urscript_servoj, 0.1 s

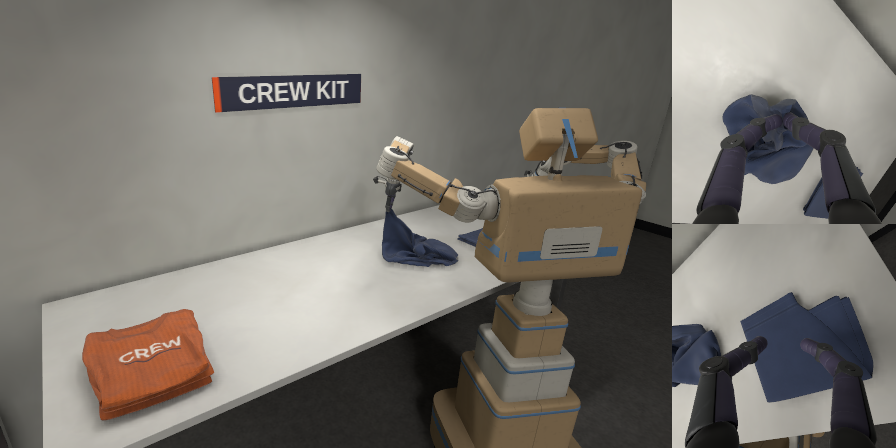R joints 116 37 -110 100 -52 3 -109, 523 -183 1001, 43 33 -84, 0 -93 -37, 39, tips 0 -28 146, 0 27 147. L joints 125 51 -117 88 -74 10 -84, 496 413 1011, 32 -2 -95, 82 -50 29, 0, tips 0 6 146, 0 -9 145. Torso joints 472. Base. Camera -1187 874 1633, 92 -12 -37, -13 -99 1
servoj([2.0191, 0.6495, -1.9212, 1.7403, -0.9041, 0.0561, -1.9024]) # right
rq_move(177) # right
set_thumb([0.000, -0.028, 0.146]) # right
set_index([0.000, 0.027, 0.147]) # right
servoj([2.1775, 0.8874, -2.0359, 1.5286, -1.2932, 0.1777, -1.4602]) # left
rq_move(255) # left
set_thumb([0.000, 0.006, 0.146]) # left
set_index([0.000, -0.009, 0.145]) # left
set_torso([0.472])
set_base([0.000, 0.000, 0.0000])

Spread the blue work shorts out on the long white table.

servoj([1.9820, 0.7621, -1.9010, 1.7678, -0.8219, 0.0884, -1.9428]) # right
set_index([0.000, 0.028, 0.147]) # right
servoj([2.2973, 0.9267, -2.0383, 1.5842, -1.2917, 0.1620, -1.3608]) # left
set_thumb([0.000, -0.022, 0.128]) # left
set_index([0.000, 0.028, 0.120]) # left
set_base([0.000, 0.000, 0.0002])
